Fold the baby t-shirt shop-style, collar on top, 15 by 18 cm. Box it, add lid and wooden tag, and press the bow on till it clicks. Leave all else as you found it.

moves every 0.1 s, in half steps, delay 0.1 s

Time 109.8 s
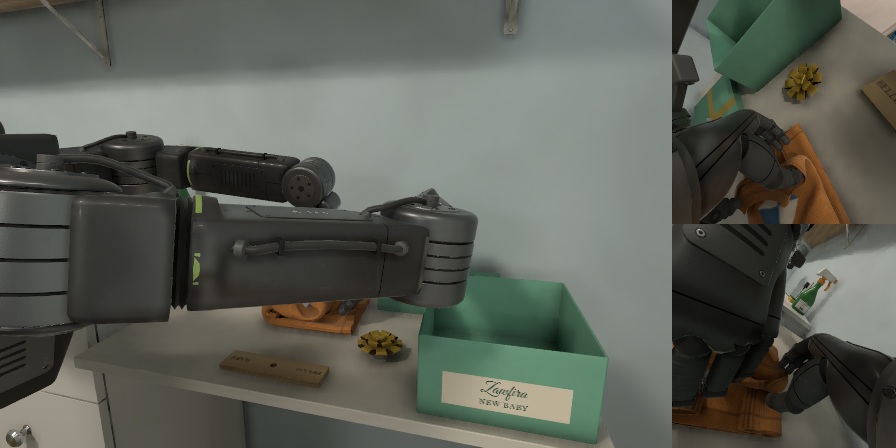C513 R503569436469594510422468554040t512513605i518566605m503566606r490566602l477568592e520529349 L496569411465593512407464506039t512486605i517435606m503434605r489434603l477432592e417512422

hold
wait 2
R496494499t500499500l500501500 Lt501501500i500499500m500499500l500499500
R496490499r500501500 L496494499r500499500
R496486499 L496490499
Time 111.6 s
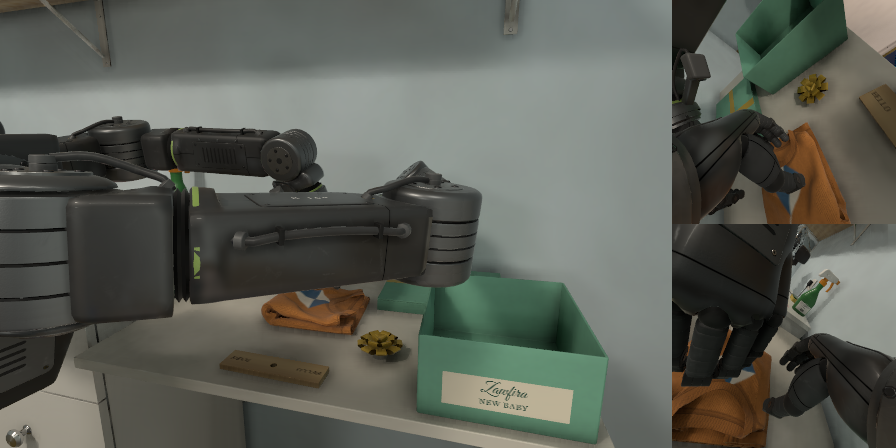C513 R501559436478597507418478554049t512508605i518570605m503570606r489571602l476572592e520522349 L489556412474596509404474499048t513491605i518431605m503430605r489430603l476428592e404504431

R480484497495496480500t500499500i500501500l500502500 L413456514495486480500t500502500i500498500m500498500r500498500l500498500e403472551
R481488495493496479500r500501500l500501500 L413464514496484484500
R481492493493496479500t500499500i500501500r500501500 L414472512497482487500t500502500i500498500m500498500r500498500
R480496490491496479500 L412476511497480489500
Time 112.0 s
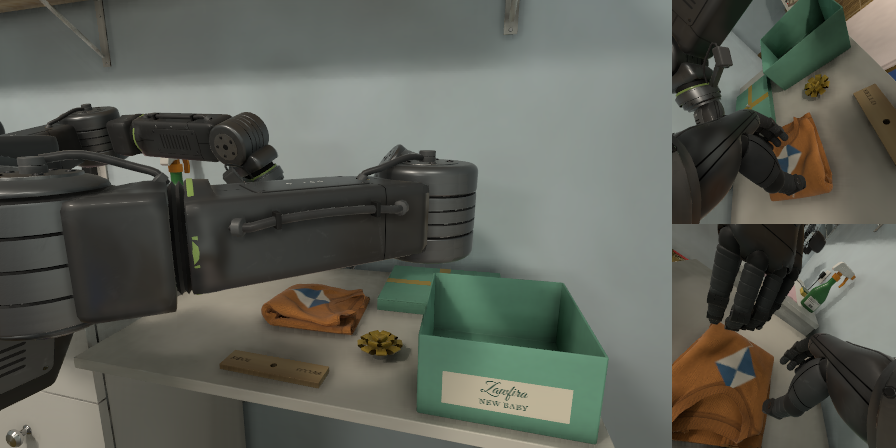C513 R498557435490599503415490552051t512507605i518571605m503572605r489572602l477574592e520517350 L476549414484599506402485491051t513493605i518429605m503429605r489428603l476426592e388499439

R480498488491496479500t500499500i500501500m500501500r500501500l500501500 L408480512496480491500t500502500i500498500m500498500r500498500l500499500
R479500486491496481500 L404482511496480491500
R481498485491496481500t500499500i500501500r500501500 L404484511498482491500t500502500i500498500l500498499e402492517
R479500484493496481500 L404484511498482491500t500501500e402492511
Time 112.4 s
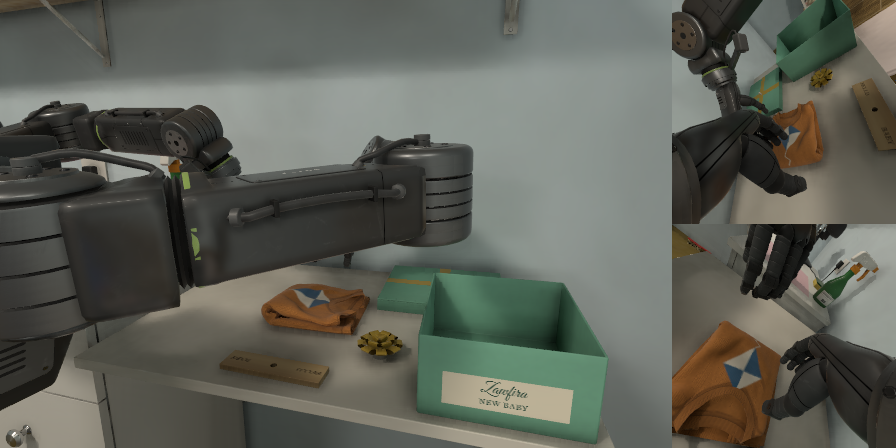C513 R495557433502600498414503550053t512507605i518572605m503572605r489573602l477575592e520513351 L460545416491600503402491480055t512494605i518427606m503427605r489426603l476425592e371498444

R479502484492496483500m500501500r500501500 L406486512498484493500t500501500m501499500r500499500
R480502482492496483500 L408490510498484493500t500501500i500499500
R482504483492496485500t500499500 L411492509498486493500i500499500m500498500r500498500l500496499
R482502483493496486500 L415494508500486494500t500501500
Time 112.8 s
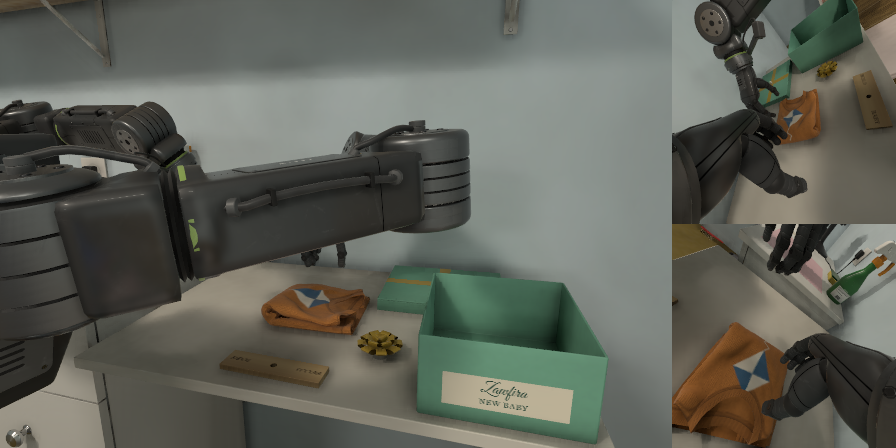C513 R493558431511599493414513548054t512506605i518573605m503573605r489573602l477575592e519511351 L447543418495600501404496471057t512495605i518426606m504426605r489426603l477427592e358498444

R483504485495496488500 L421496508499488496500t500501500i500499500
R485504486494498490500 L432498506499490498500t500501500
R487504488496498493500 L443498505499492498500
R492502492497498495500 L462498504
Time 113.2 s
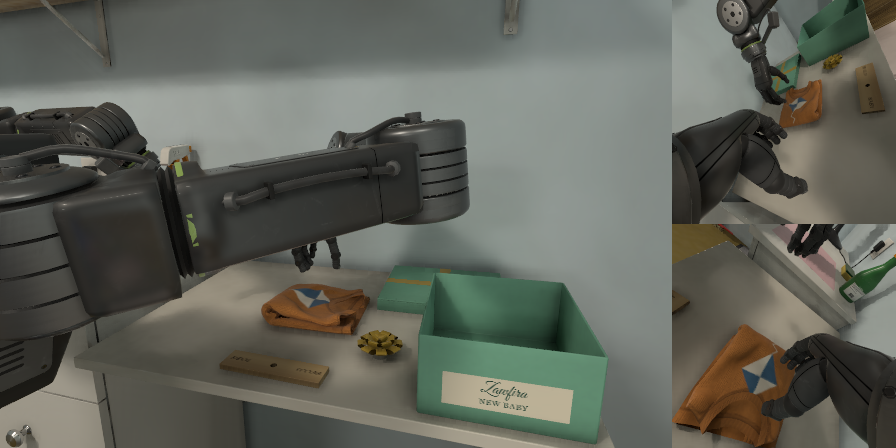C513 R490559428519598490414522546055t512506605i518573605m503573605r489574602l477575592e519509352 L432543420500600500407500464059t512496605i518425606m503425605r489424603l477423591e340500442

hold
L494500498500498500500
hold
hold
